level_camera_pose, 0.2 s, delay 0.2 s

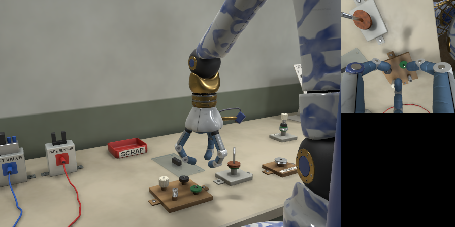R 76 296 709, 0 100 1, -43 1 -90, 38, tips 0 -27 132, 24 14 132, -24 14 132. Base. Camera 379, -1 23 97, 100 3 0
R519574427500600501457501410038t500500500i500500500m500500500 B500500500

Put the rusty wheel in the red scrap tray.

R536566442500600501470501405039
